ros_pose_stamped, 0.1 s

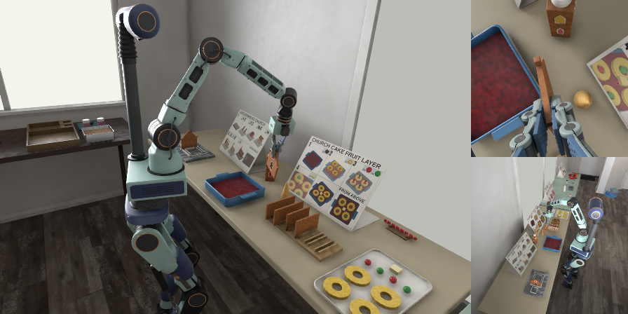R 521 27 231, 0 29 -96, 100 -2 -1, 7. Base. Camera -17 -1134 731, 27 88 -38, 96 -27 3
pose: {position: {x: 0.5205, y: 0.0266, z: 0.2310}, orientation: {x: -0.706, y: -0.694, z: -0.100, w: 0.103}}
gripper: {position: 0.0069}
base: {forward: 0.0000, left: 0.0000, turn_left: 0.000}

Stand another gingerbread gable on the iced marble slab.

pose: {position: {x: 0.5033, y: 0.0776, z: 0.2289}, orientation: {x: -0.647, y: -0.747, z: -0.096, w: 0.119}}
gripper: {position: 0.0001}
